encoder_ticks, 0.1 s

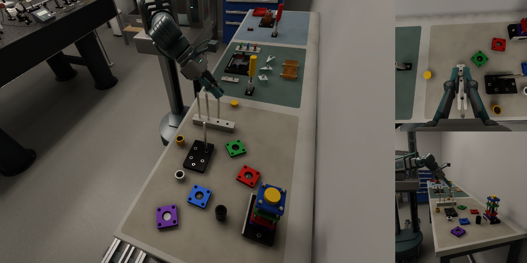R joints -34 98 48 55 35 -75 122, 514 461 170, 0 66 -75, 100 0 0, 7. Torso joints 653. Camera 1010 624 572, -59 -30 -75, -37 93 -8
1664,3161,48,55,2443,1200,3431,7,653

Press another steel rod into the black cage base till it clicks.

1653,3179,71,77,2439,1191,3450,0,653
